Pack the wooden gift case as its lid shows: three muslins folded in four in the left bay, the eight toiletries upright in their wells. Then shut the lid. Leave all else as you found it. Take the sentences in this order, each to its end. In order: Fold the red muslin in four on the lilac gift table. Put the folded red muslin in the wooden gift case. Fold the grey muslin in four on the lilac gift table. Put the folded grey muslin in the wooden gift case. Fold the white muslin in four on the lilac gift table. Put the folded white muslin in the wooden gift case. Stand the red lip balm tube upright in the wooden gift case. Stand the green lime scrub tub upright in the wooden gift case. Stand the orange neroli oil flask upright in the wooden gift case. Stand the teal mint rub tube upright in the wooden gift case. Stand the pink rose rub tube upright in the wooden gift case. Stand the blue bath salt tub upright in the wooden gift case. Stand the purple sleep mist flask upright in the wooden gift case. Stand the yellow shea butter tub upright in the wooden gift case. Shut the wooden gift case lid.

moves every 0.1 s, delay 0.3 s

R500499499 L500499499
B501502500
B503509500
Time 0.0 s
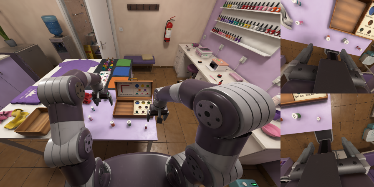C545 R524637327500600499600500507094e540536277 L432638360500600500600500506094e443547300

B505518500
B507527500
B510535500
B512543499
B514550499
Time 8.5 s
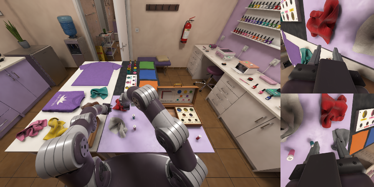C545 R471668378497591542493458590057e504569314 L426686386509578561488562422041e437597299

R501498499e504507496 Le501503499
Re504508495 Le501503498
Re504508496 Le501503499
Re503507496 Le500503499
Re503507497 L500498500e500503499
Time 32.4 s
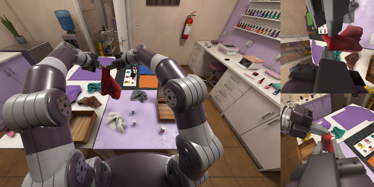C545 R454573378419546536540500592036e530545295 L437577388523568570479574435002e443544282

R497511501
R492508503
R489507504
R489505505
R490502504
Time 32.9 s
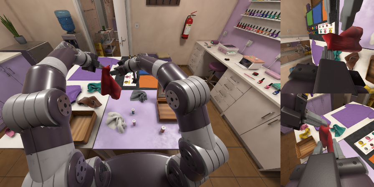C545 R454580378419546536540500592036e529546296 L437577388523568570479574435002e443544282

R492497503
R493494502
R494490502
R496488501
R497489500
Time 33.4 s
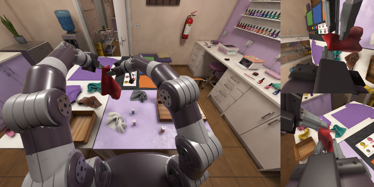C545 R448582381419547536540500592036e526548300 L437577388523568570479574435002e443544282

R498492500
R500495499
hold
hold
R501499499
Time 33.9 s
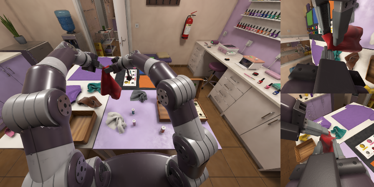C545 R446577382419547536540500592036e525548301 L437577388523568570479574435002e443544282

R501499499500500500492
hold
R500499500500500500473
R500498501
hold
R501498501
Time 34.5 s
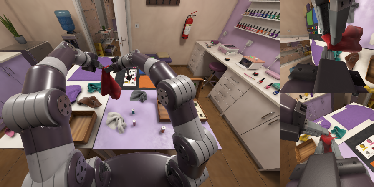C545 R446577382419547535540500592009e525548301 L437577388523568570479574436002e443544282

R500498501
hold
R501499500500500501495
hold
hold
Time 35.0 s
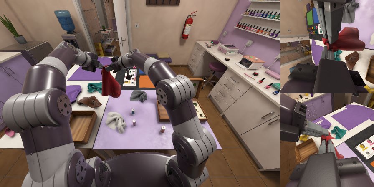C545 R445577383419547535540500592008e525549302 L437577388522568570479574435002e443544282

hold
hold
hold
hold
R503499499
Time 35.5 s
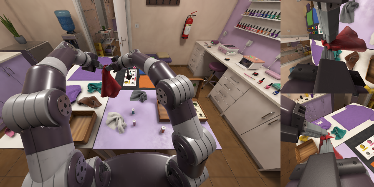C545 R446577383419546535540500592002e525549302 L437577388523568570479574435002e443544282

R506498498
R509498498
R511498498
R511497499
R508497499500501500500
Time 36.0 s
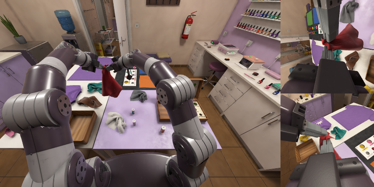C545 R447577383419546535540500592002e526548301 L437577388523568570479574435002e443544282

R505497499
hold
hold
hold
hold
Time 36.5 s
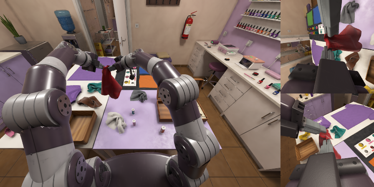C545 R450577382419547535540500592002e527548300 L437576388523567570479574436002e443544282

hold
hold
hold
hold
hold
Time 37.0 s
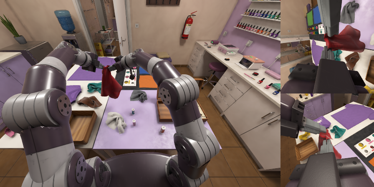C545 R450577382419547535540500592002e527548300 L437576388523567570480574436002e443544282

hold
hold
hold
hold
hold
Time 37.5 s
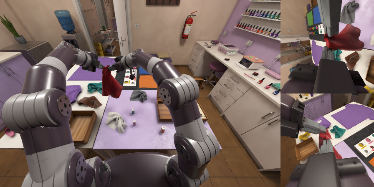C545 R450577382419547535540500592002e527548300 L437576388523567570480574436002e443544282

hold
hold
hold
hold
hold
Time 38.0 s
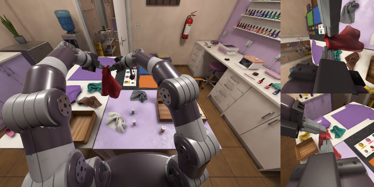C545 R450577382419547535540500592002e527548300 L437576388523567570480574436002e443544282

hold
hold
hold
hold
hold
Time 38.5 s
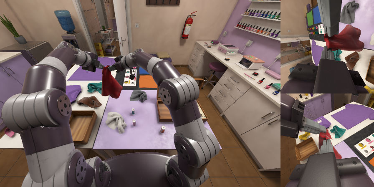C545 R450577382419547535540500592002e527548300 L437576388523567570480574436002e443544282

hold
hold
hold
hold
hold
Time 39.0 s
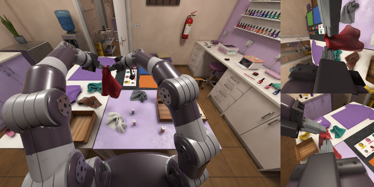C545 R450577382419547535540500592002e527548300 L437576388523567570480574436002e443544282

hold
hold
hold
hold
hold
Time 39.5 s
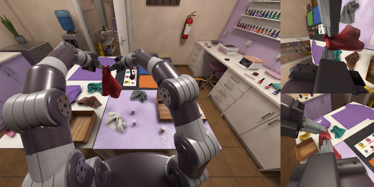C545 R450577382419547535540500592002e527548300 L437576388523567570480574436002e443544282

hold
hold
hold
hold
hold
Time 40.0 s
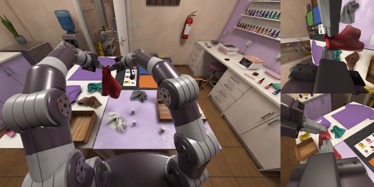C545 R450577382419547535540500592002e527548300 L437576388523567570480574436002e443544282

hold
hold
hold
L501499499500500500500
hold
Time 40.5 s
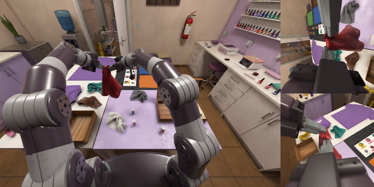C545 R450577382419547535540500592002e527548300 L437576388523567570480574436002e443544282

hold
hold
L500500498500500501506
hold
L500500499500500500519
hold
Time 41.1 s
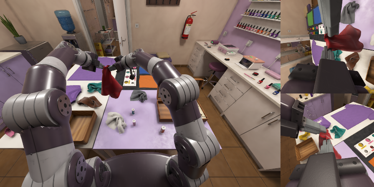C545 R450577382419547535540500592002e527548300 L437576388523567570480574436002e443544282

L501499499500500500515
L500499498
L499499497501499501504
R502499499 L495497494503497500500e501496491
R503499499e500500501 L490493490505496499504e502491485
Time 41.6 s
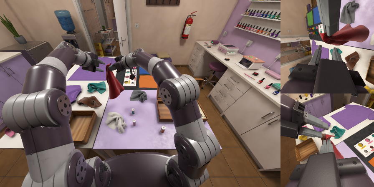C545 R451576383419547536540500591002e527547300 L437576388523567570480574436040e443544282

R504499498 L490492487505495497500e502491482
R505498499500501500500e501501500 L494494486504494495500e503492482
R507499500500502500500e502499497 L499499486502493492500e504493484
R510498500500503499500e502499498 L503506486500492488500e504494486
R512497500500504499500e502501498 L506513487499492485500e503495488
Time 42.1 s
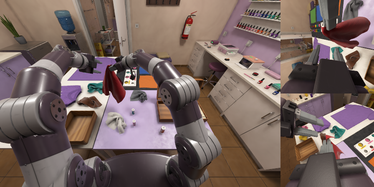C545 R452577383419547536541500591002e528548300 L433575383520561577488579440048e445541274

R513497499500505499500e502503497 L508517487499492484503e503496489
R514497499500504499500 L510521487499492484500e503497490
R515496499500504500500e503499497 L511524487498492484500e503497492
R516496499500504500500e503501497 L511525487498492485500e502497494
R516496499500505499500e503503496 L511527488499492485500e502498496
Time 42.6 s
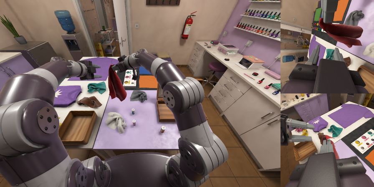C545 R457576383422548541546500589002e530548297 L435581377523556580516579440051e447539267

R516496499500505499500e503503495 L512526489499492485500e501498498
R515496498500504499500 L512524490499492484500e500499500
R513497498500504499500e503499496 L511522490498492484500e500499502
R512498499500504500500 L510520491498493485500e499500504
R511498499500503500500 L510518492498494485500
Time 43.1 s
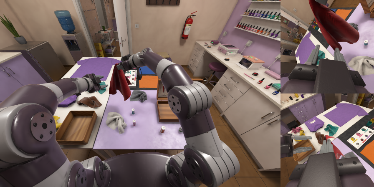C545 R465575383426549546553500585002e534549292 L441596372526550583547568444051e447538265

R510498499499503499500 L510517492497495485500
R510498499499503499500 L511517492497496485500
R509498499500503499500 L511517493497496484500
R509498499500503499500 L511516493498495484500
R509498499499503499500 L511516493498495485500
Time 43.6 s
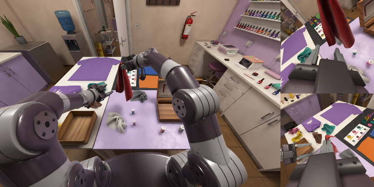C545 R471574383430550551559500581002e535548290 L447607367530545584571548449051e447539267

R509498499 L512515494497496485500
R508498499500502500500 L512515495497496485500
R508499499500503500500 L511514495497496485500
R507499498499503499500 L511513495498496486500
R505498498500502499500 L509511496498497489500
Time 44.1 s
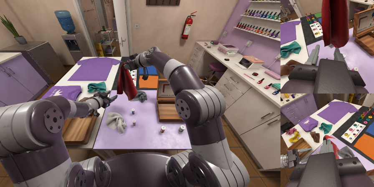C545 R476574384433552553562500578002e537547288 L453617365536540585586521454051e446543272

R504498499500502500500 L506507498499498492500
L504503499499498495500
hold
hold
hold
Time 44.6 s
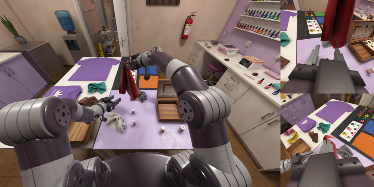C545 R479573384436552556566500575002e537546286 L457623363538535586591501459051e445545277

hold
hold
hold
R501499499501499499500 L500499499500501501500
R501499499502498499500 L499499499500502501500
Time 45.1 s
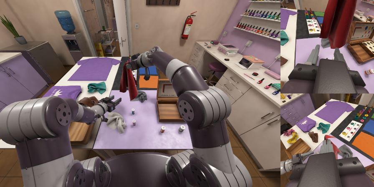C545 R479574384436552556566500575002e537546286 L457623363538535586591500460051e445545277

R500499499502497498500 L498498500499502500500
R499499499503495497500e500496502 L497498501498503501500e499499500
R499499499504495497500 L497498502498504501500
R500499499504495497500 L497497501499504501500
R500499500504494497500 L497497501499504501500
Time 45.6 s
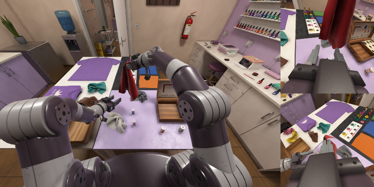C545 R478574384435553554562495579002e537546287 L456623364541537584590500456051e444545277

R500499499504494497500 L497497501498504502500
R499499499505494497500 L497498501498503502500
R499499499505494497500 L497497501498503501500
R500499499504494497500 L497497501498504501500
R500498499504494497500 L496498501498504501500
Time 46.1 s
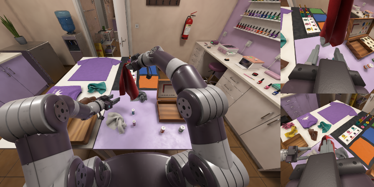C545 R478574384432552552553487584002e537547288 L455622365545540579587501450051e443545278

R500499499504494497500 L496498501498504501500
R500499499504495497500 L497497501499504501500
R500499499504495497500 L497497501499504502500
R500499499504494497500 L497497501498504502500
R499499499504494498500 L497497501498503501500
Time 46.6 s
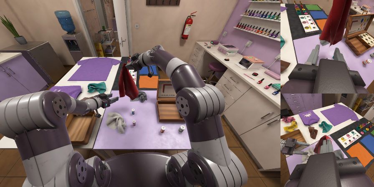C545 R478574384429552548542477588002e537548291 L452621366550544574583501444051e441544280

R499499499504494498500 L497498501498503501500
R500499499504494497500 L497497501498504501500
R500499499504495497500 L497497501499504501500
R500498499503497498500 L498498500499502501500
R500499498502498499500 L499498500499501501500
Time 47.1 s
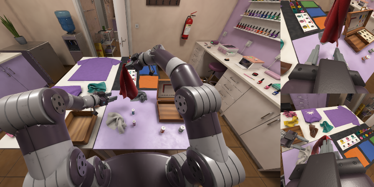C545 R477574384427553543530467590002e537549293 L450620367554549568578500438051e439544282

R501499498
L500499499
hold
hold
hold
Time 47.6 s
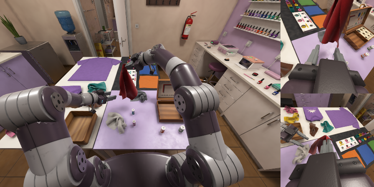C545 R477574384426553543526464590002e537549293 L450620367555550566577500436051e438544283

hold
hold
hold
hold
hold
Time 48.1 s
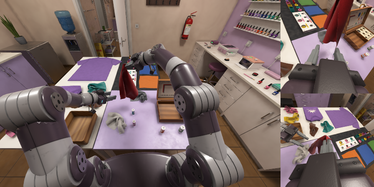C545 R477574384426553543526464590002e537549293 L449620367555550566577500436051e438544283

hold
hold
hold
hold
hold
